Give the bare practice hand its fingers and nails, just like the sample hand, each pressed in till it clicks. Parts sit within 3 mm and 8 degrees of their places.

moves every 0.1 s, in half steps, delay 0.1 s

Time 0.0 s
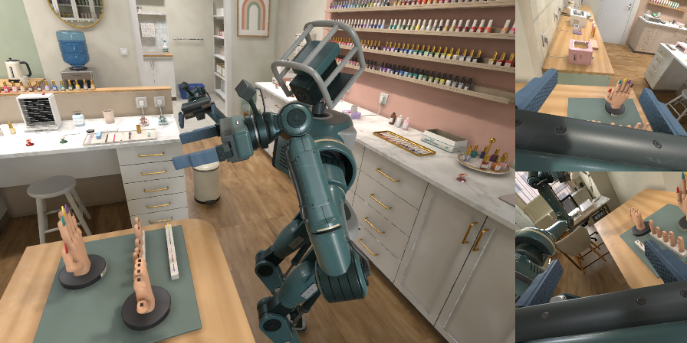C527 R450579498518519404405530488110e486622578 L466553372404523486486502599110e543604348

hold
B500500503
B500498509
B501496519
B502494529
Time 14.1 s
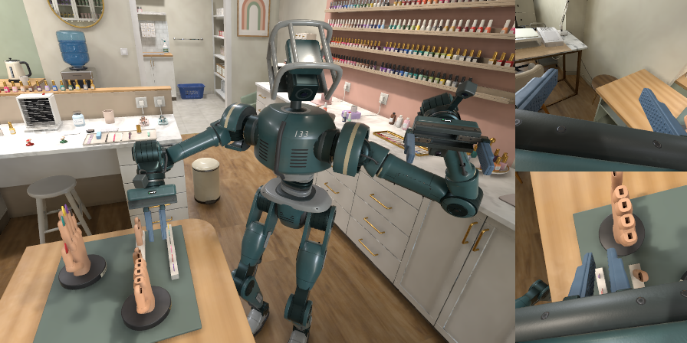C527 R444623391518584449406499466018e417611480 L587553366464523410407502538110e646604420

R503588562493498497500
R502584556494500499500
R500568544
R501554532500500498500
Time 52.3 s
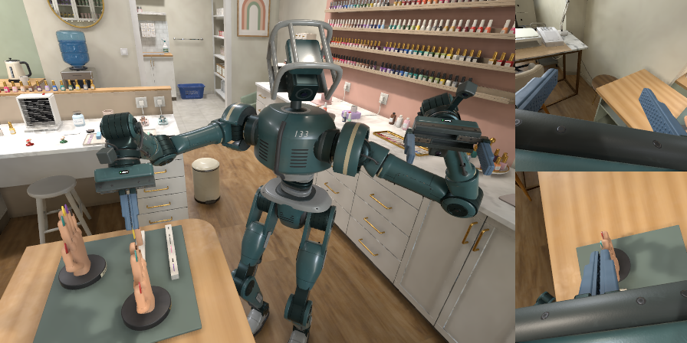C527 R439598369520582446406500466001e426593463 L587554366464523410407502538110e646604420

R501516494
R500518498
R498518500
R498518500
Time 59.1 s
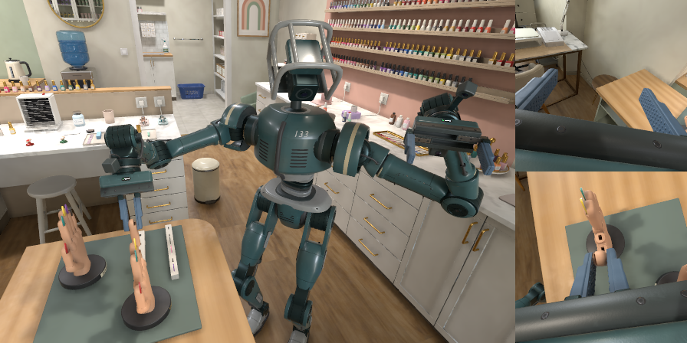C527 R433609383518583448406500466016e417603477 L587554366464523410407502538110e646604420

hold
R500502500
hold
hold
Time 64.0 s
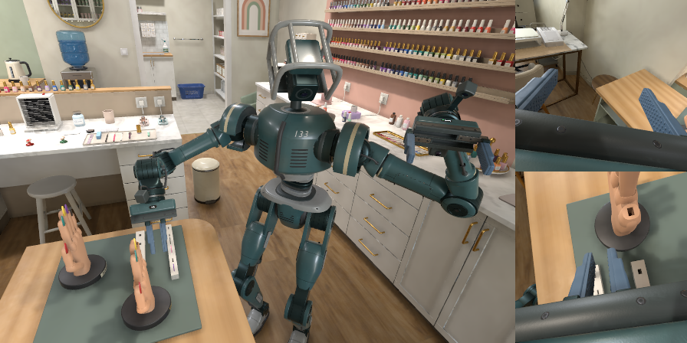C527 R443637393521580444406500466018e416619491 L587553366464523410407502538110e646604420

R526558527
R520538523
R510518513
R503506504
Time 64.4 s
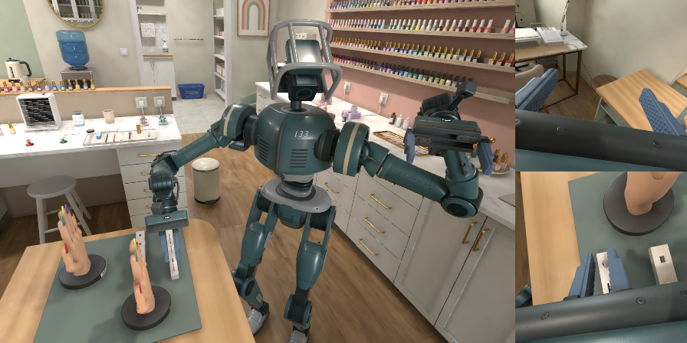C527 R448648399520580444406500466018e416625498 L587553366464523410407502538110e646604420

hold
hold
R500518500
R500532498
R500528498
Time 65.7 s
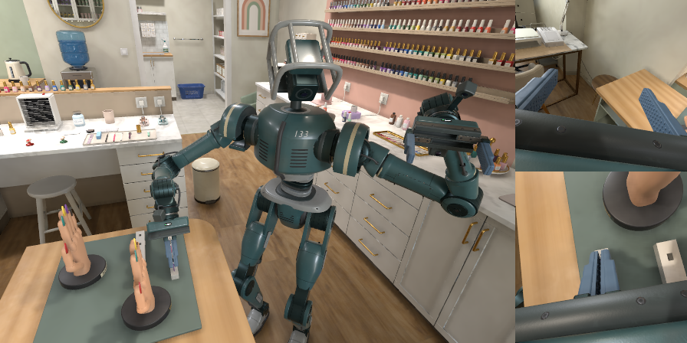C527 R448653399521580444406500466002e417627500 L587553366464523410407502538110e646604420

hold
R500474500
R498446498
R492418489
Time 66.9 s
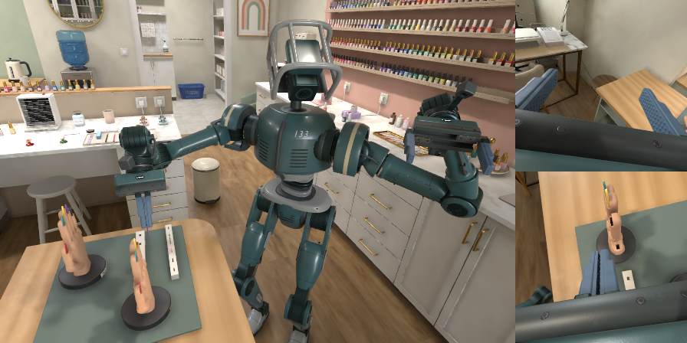C527 R438608386521580444406500466001e416606480 L587553366464523410407502538110e646604420

R480452473
R488478484
hold
hold
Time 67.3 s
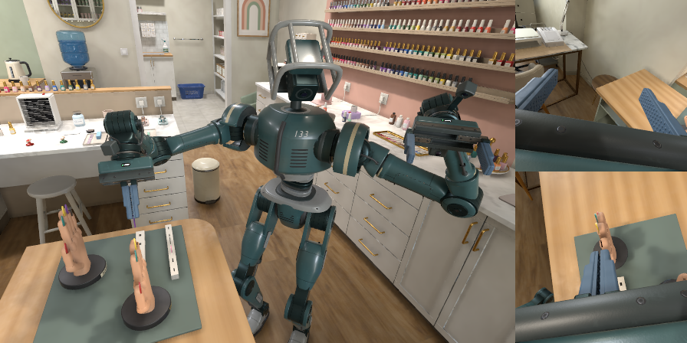C527 R435599381521580444406500466001e418598473 L587553366464523410407502538110e646604420

R500500500
R502500498
R507500479500502498500
R515502462
R516508459
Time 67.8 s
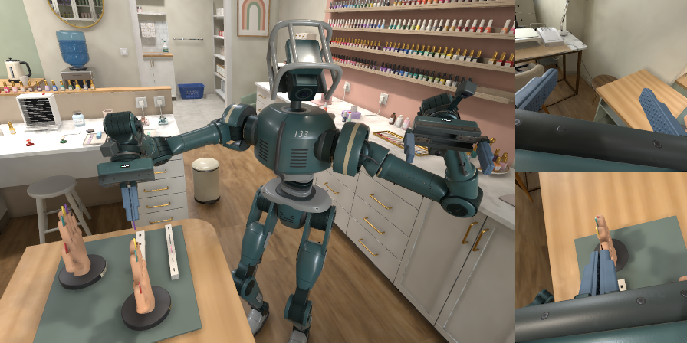C527 R436599378521580444406501467001e419598472 L586553366464523410407502538110e646604420

R512514470
R504516485
R499518496
R498518500
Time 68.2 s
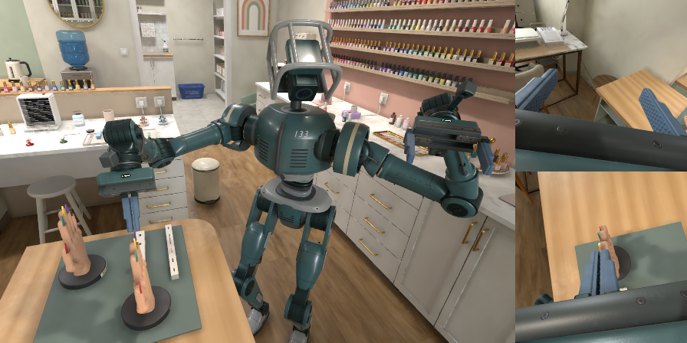C527 R438602373521580444406501467001e422597468 L587553366464523410407502538110e646604420

R498516500
R500518500
R500520500
R500524498
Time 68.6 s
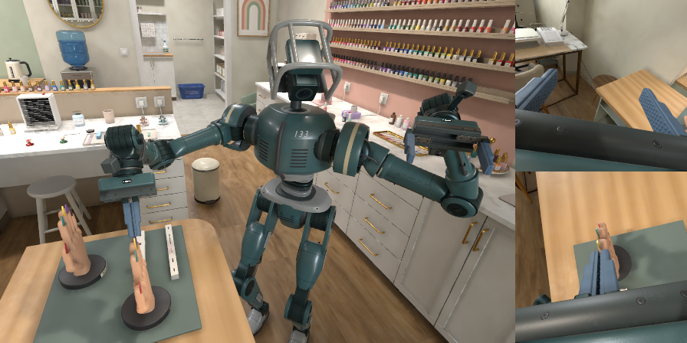C527 R438605373521580443406501467001e422599469 L587553366464523410407502538110e646604420

R498526498
R498520500
hold
hold
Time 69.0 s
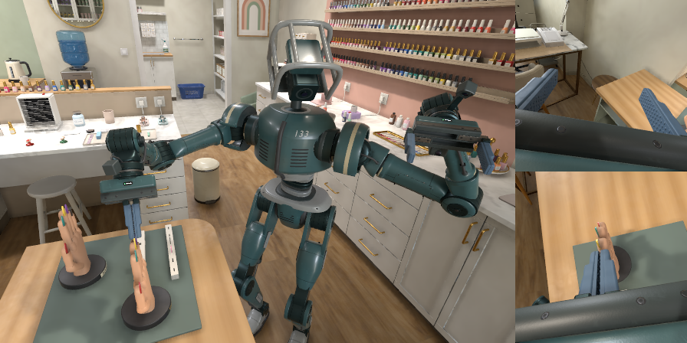C527 R438606373521579442406500467001e422601470 L587553366464522410407502538110e646604420

R498512498
R498506498
R498502500
R498502500502500502517
hold
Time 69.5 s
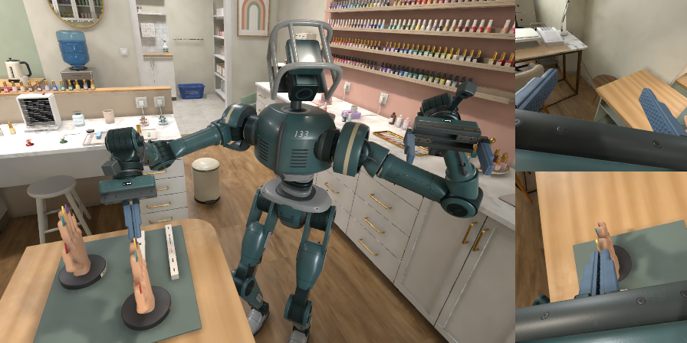C527 R438606373521580443406501467001e422600469 L587554366464523410407502538110e646604420

R500500500500500500500
R502498500
hold
hold
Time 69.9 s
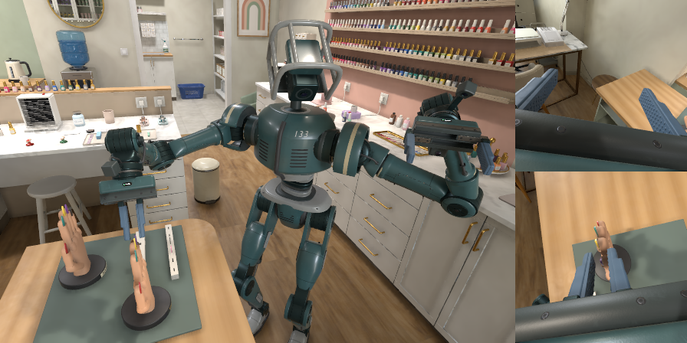C527 R438607373520580444406500467018e422600469 L587553366464523410407502538110e646604420

hold
R492508515500500500516
R484520531
R476540546e478542546
R473556554e476548556
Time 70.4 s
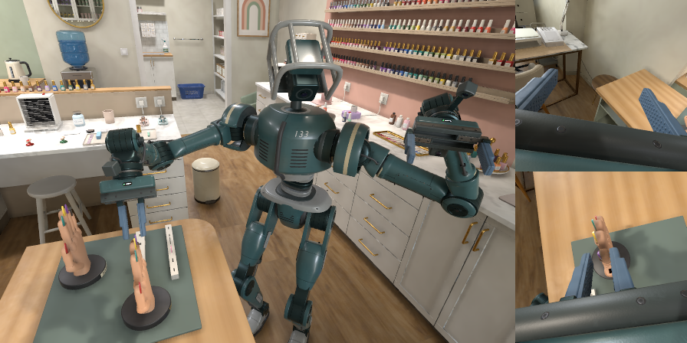C527 R436609376520580444406500467028e420602472 L587553366464523410407502538110e646604420

R470568559
R468572561502498502500
R468574561
R470572559
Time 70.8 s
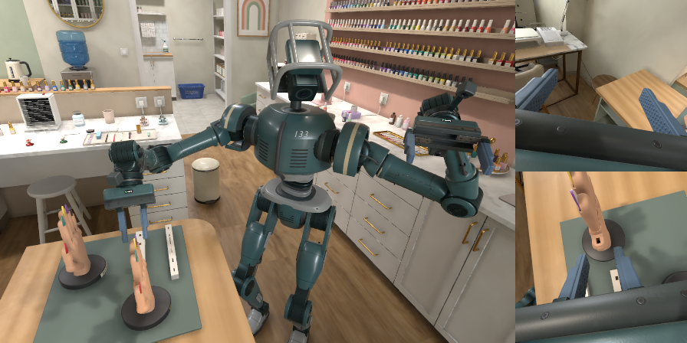C527 R430622388520580444406500466034e415612486 L587553366464523410407502538110e646604420

R471568555
R471562553502500500500
R478548542
R484534531
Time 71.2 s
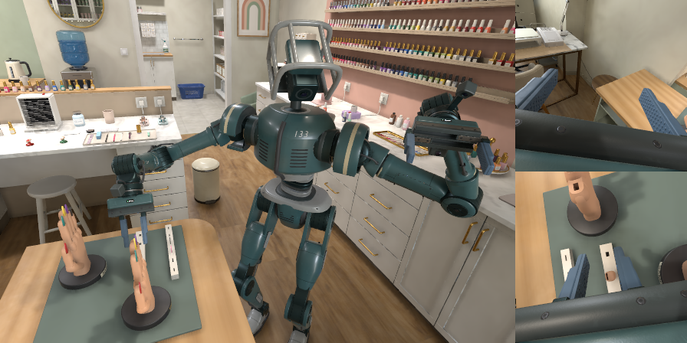C527 R424636400520581445406500466034e412618501 L587553366464523410407502538110e646604420

R492518515
hold
hold
hold
R500518500
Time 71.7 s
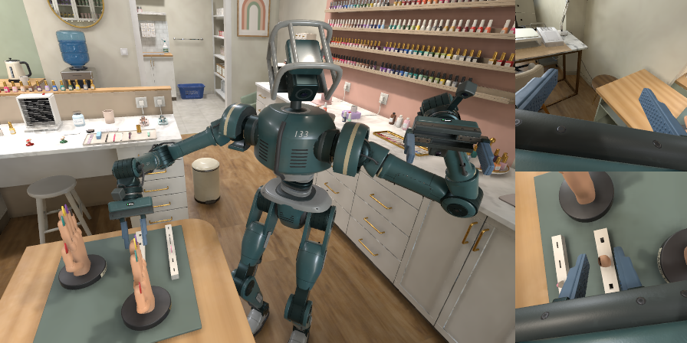C527 R422641404520581445406501466034e411619506 L587553366464523410407502538110e646604420

R500536500
R500544502
R500536500
R498524500
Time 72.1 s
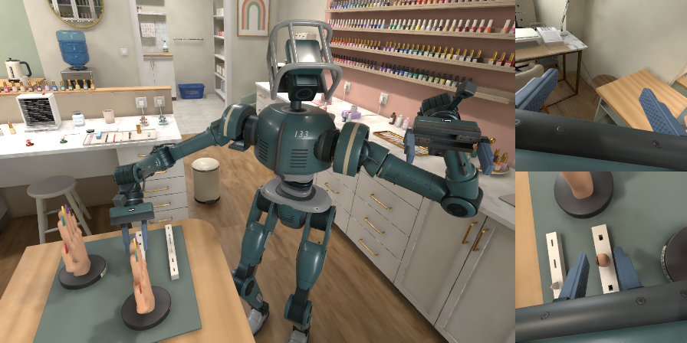C527 R422647404521581445406501466034e412621507 L587553366464523410407502538110e646604420

R500512500
hold
hold
R500500500500500500466
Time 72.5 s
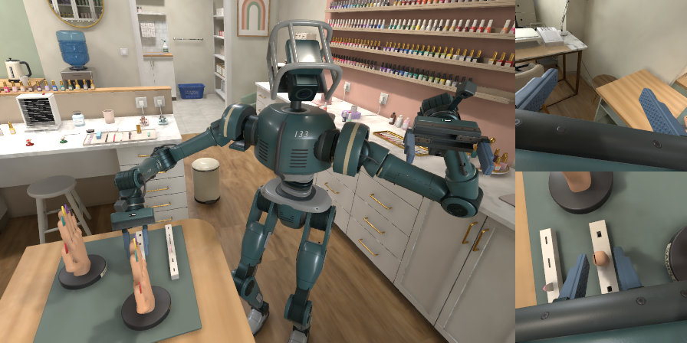C527 R422650404520581445406501466034e413622508 L587553366464523410407502538110e646604420

hold
hold
hold
hold
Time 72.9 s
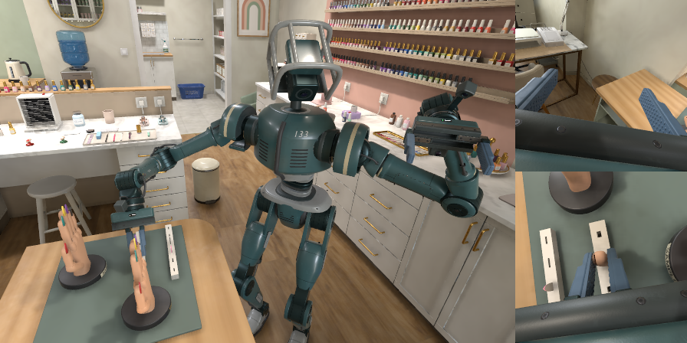C527 R422650404520581445406501466017e412622508 L587553366464523410407502538110e646604420

hold
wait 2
R500478500
R502456498
R507438489
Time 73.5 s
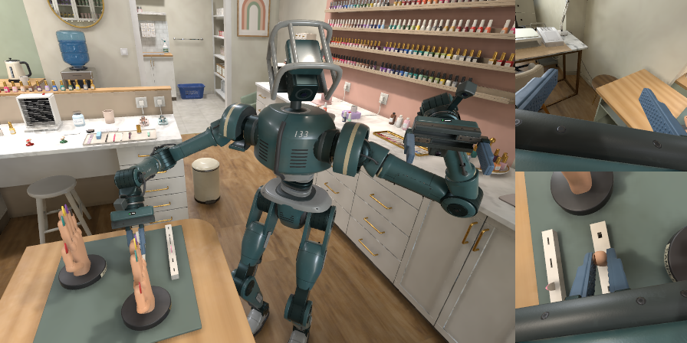C527 R422647404520581445406501466016e412621508 L586553366464523410407502538110e646604420

R513432478
R521420463
R527410452
R531406445
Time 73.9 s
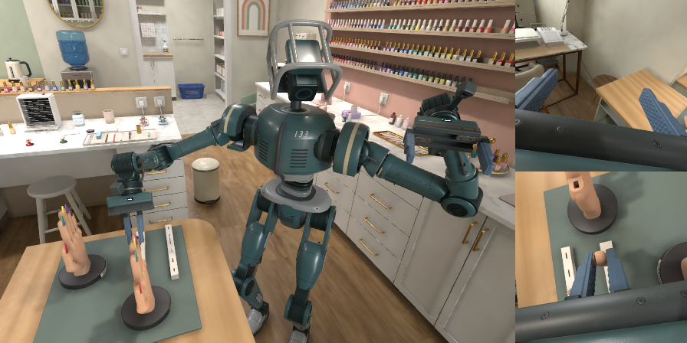C527 R425632398521581445406501466016e412617500 L586553366464523410407502538110e646604420

R531414445
R527434452
R519458465
R509478480
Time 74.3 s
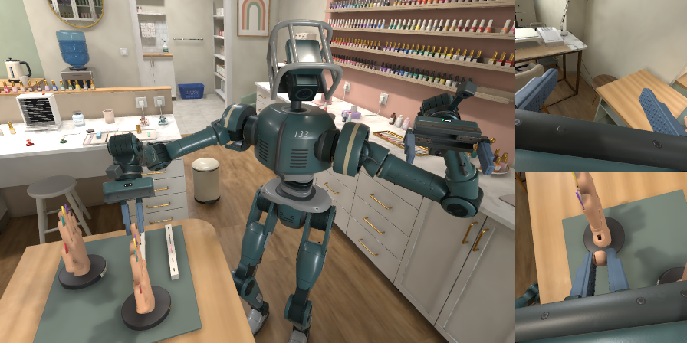C527 R431615388520581445406500466016e414608484 L587554366464523410407502538110e646604420

R503492493
hold
hold
R507502479
R514504460
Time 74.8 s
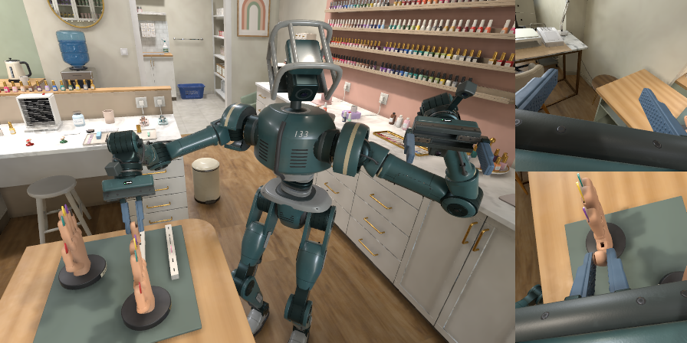C527 R432614386520581445406500466016e415607481 L587553366464523410407502538110e646604420

R516512459
R510518472
R502520488
R499518496
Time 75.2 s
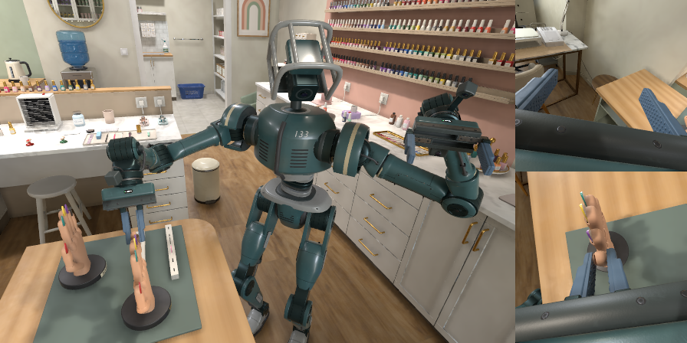C527 R435616379520581445406500466016e419606475 L587554366464523410407502538110e646604420

R500516500
R502516500
R500520500
R500524500
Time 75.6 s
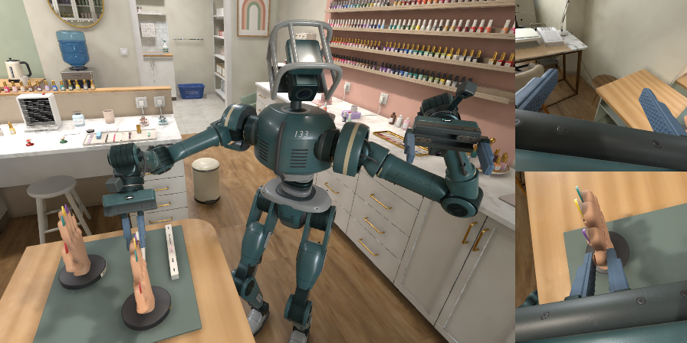C527 R435619378520581445406500466016e419608476 L587553366464523410407502538110e646604420

R498524500
R498530500
R498536500
R498542500
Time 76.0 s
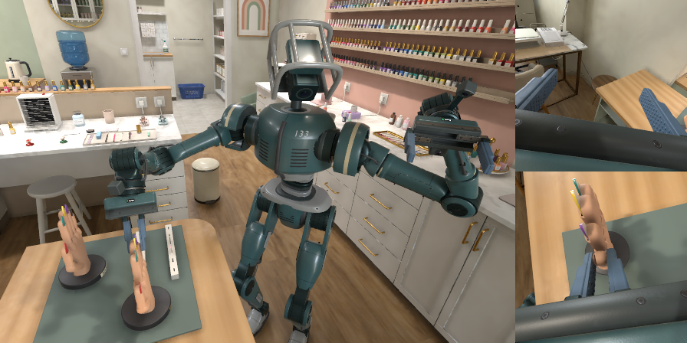C527 R435621378520580443406500466016e419610477 L587553366464522410407502538110e646604420

R498542498
R498542500
hold
hold
R498526500
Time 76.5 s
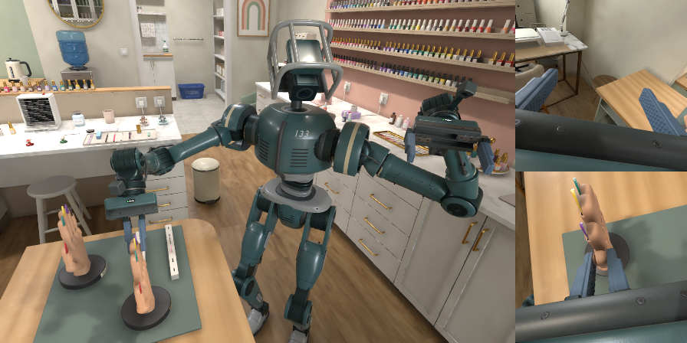C527 R435621378520579442406499466016e419610478 L587553366464522410407502538110e646604420

R498512500
R498504500
R498498500
R498496500
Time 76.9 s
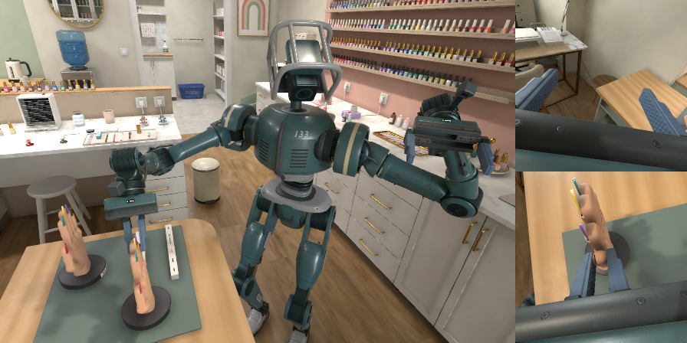C527 R435621378520580444406500466016e419610477 L587554366464523410407502538110e646604420

hold
hold
R498496500500502500518
hold
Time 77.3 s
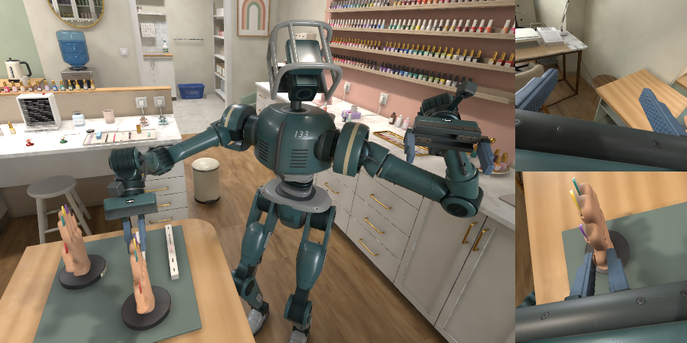C527 R435621378520581445406500466016e419609477 L587553366464523410407502538110e646604420

hold
R500500500502500500500
hold
hold
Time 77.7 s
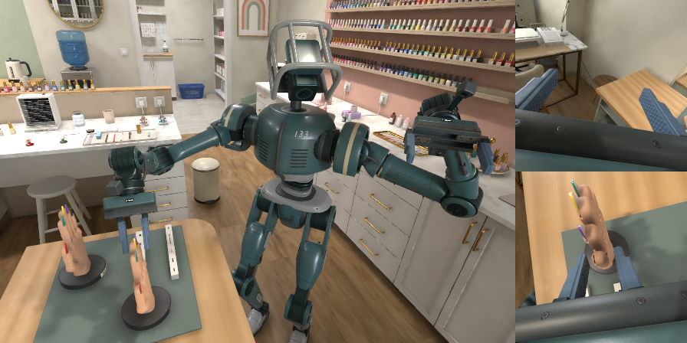C527 R435621378520581445406500466034e419609477 L587553366464523410407502538110e646604420

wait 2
R495496525
R491496550498500500484
R489510578496500499500e472530573
R495532592
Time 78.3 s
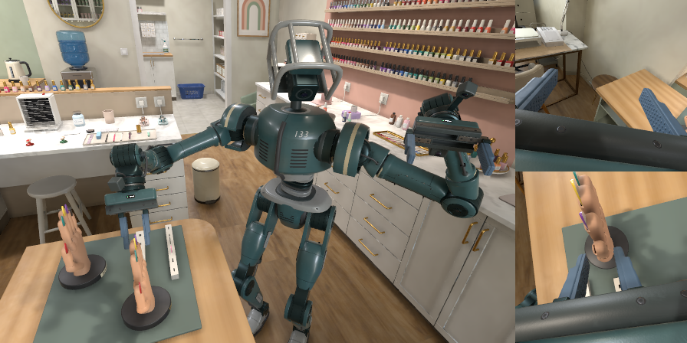C527 R434620383520581444406500466030e416609481 L587554366464523410407502538110e646604420

R501552595498500498500
R507562592496500499500
R511570589496498499500
R514574585498498498500
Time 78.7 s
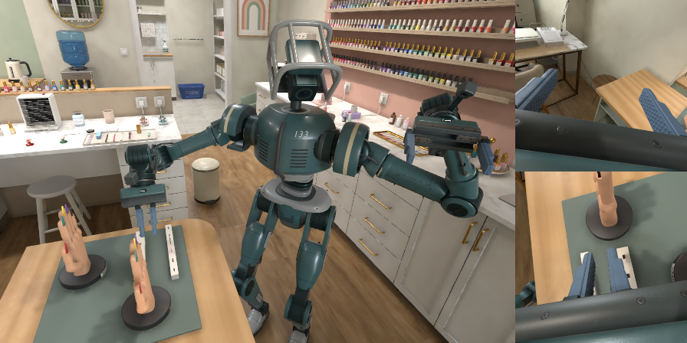C527 R434629403520579442406500467018e411617502 L587553366464523410407502538110e646604420

R516572581498500498500
R515564577498500498500
R511546565
R507528548
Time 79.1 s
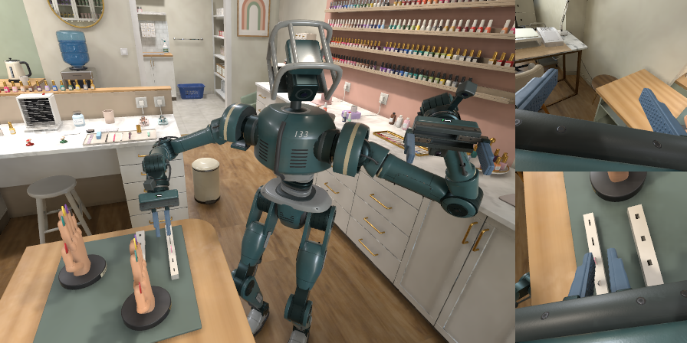C527 R437644420521577440406500466018e411617525 L587553366464523410407502538110e646604420

R503514524
R501506508
hold
hold
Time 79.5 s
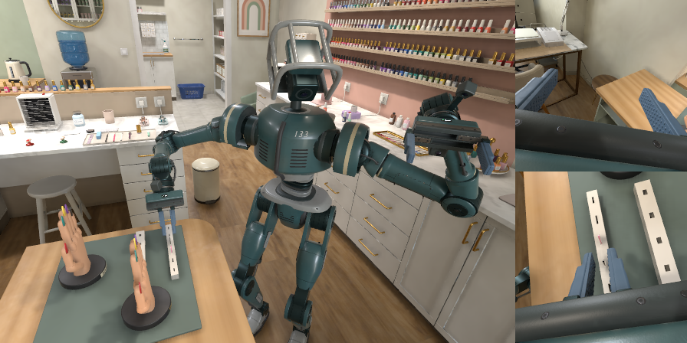C527 R438648427522577440406500466018e411614533 L587553366464523410407502538110e646604420

R500516500
R500532500
R500528500
R500512500
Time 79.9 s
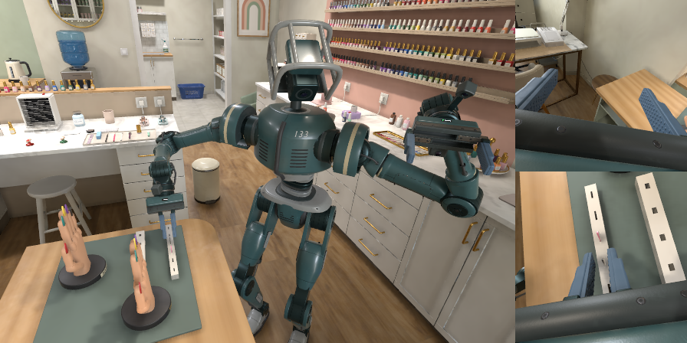C527 R438652427522577440406500466018e411615533 L587553366464523410407502538110e646604420

hold
hold
R500500500500500500482
hold
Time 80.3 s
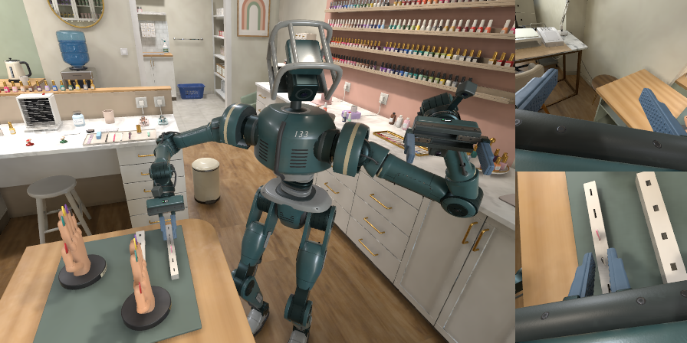C527 R438653427522577440406500466018e411616533 L587553366464523410407502538110e646604420

hold
hold
hold
hold
R500480500
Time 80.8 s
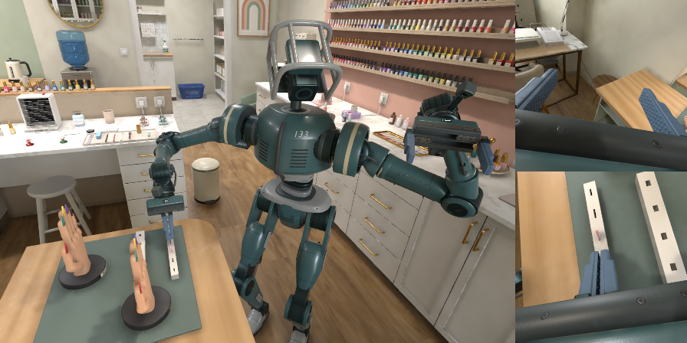C527 R438653427522577440406500466001e411616533 L587553366464523410407502538110e646604420

R500460498
R498448486
R496444470
R493432450
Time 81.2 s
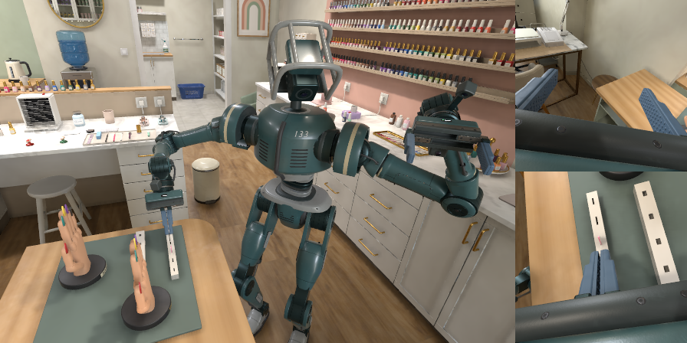C527 R438646426522577440406500466001e411615532 L587553366464523410407502538110e646604420

R491420437
R492416430
R494416426
R491418424
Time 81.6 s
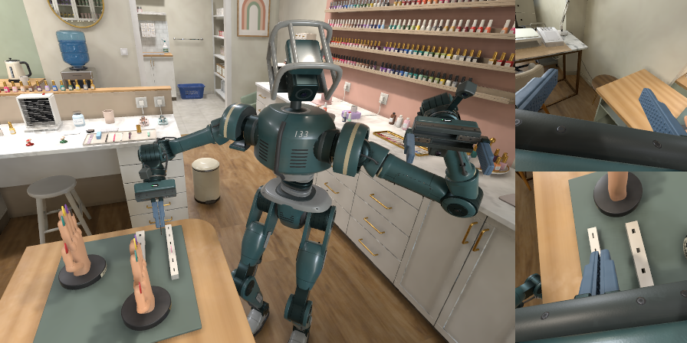C527 R436630413522577440406500466001e410617514 L587553366464523410407502538110e646604420

R491418424
R491424424
R492432426
R493450438
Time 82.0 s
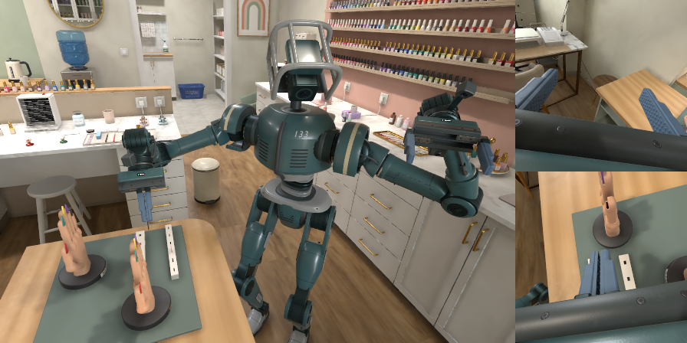C527 R434613397522577440406500466001e412611493 L587553366464523410407502538110e646604420

R493468452498502498500
R496486474
R499496490498500500500
hold
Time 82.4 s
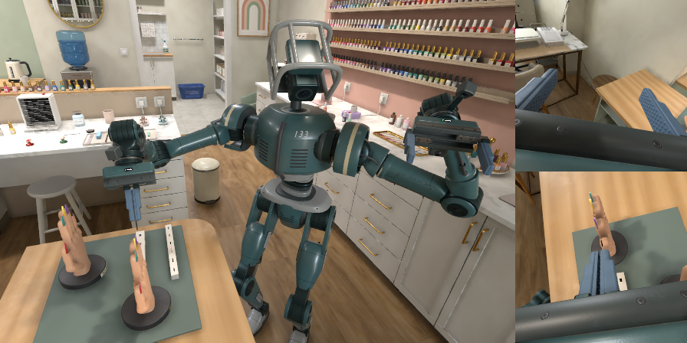C527 R433605387522577440406501466001e415605482 L587553366464523410407502538110e646604420

hold
R507500481
R514502460
R518508457
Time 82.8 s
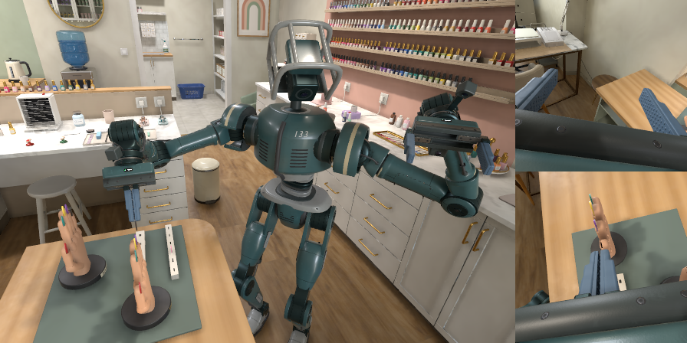C527 R433605386522577439406500466001e415605481 L586553366464523410407502538110e646604420

R514516470
R506516485
R499516494
R498516498
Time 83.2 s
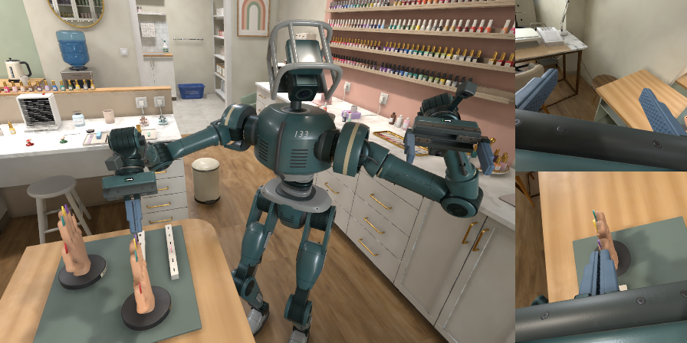C527 R436608379522577440406500466001e418605476 L587553366464523410407502538110e646604420

R498518500
R498520500
R498522500
R498526500
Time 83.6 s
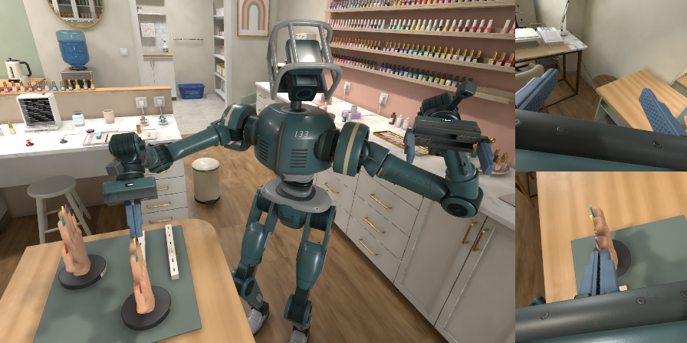C527 R436611379522576439406500466001e418607477 L587553366464523410407502538110e646604420

R500528500
R500524500
hold
hold
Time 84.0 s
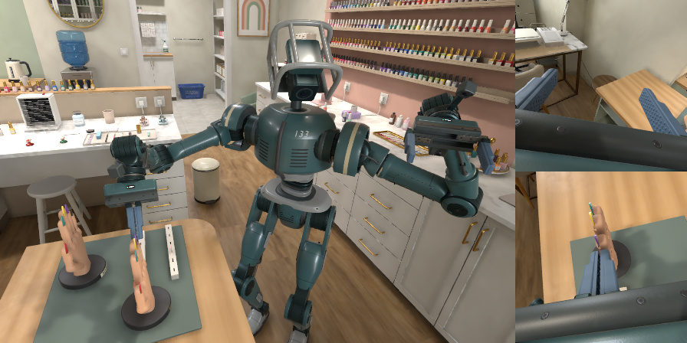C527 R436612379522575438406499466001e418608478 L587553366464522410407502538110e646604420

R498514500
R498506500
R498504500
R498502500504500499517
hold
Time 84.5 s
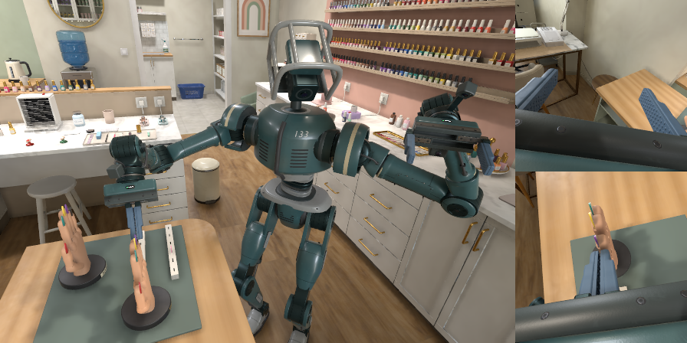C527 R436612378522576439406500466001e418608477 L587554366464523410407502538110e646604420

hold
hold
hold
hold
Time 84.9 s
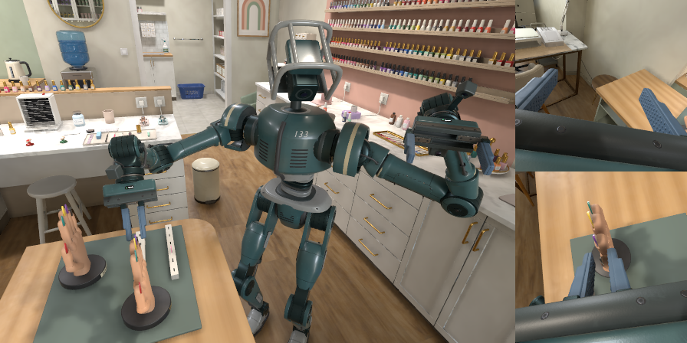C527 R436612379522577440406501466018e418607477 L587553366464523410407502538110e646604420

R508480513500500500540
R520456527498500500540
R534434542498500500540
R545426548
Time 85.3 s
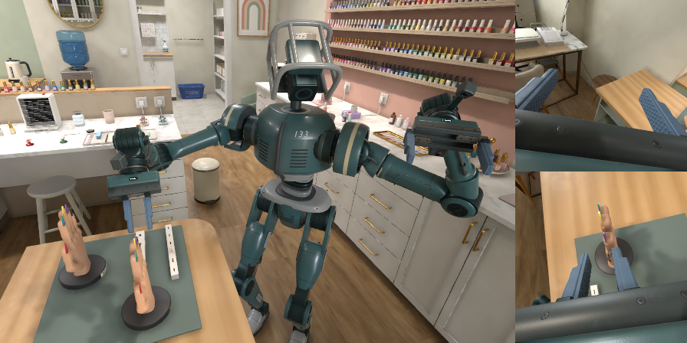C527 R439606382522576439406500466034e417606478 L587553366464523410407502538110e646604420

R551426549
R553432547498500500500
R546450540
R533468530
